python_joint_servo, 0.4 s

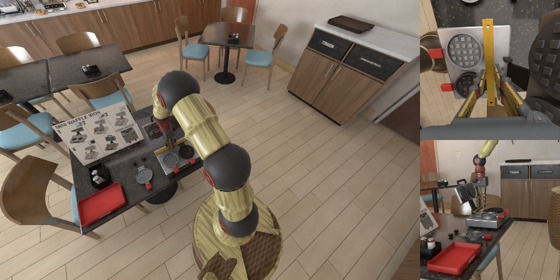R joints 10 23 35 85 0 36 92, 611 -97 886, 1 0 -100, 98 -21 1, 21. Torso joints 250. Camera 30 137 1732, 41 -42 -81, -71 -70 0
arm.servo_j([0.168, 0.395, 0.617, 1.480, 0.005, 0.636, 1.609])
arm.gripper.move(0.021)
torso.move(0.250)

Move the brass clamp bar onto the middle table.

arm.servo_j([0.009, 0.410, 0.597, 1.454, 0.011, 0.671, 1.763])
arm.gripper.move(0.012)
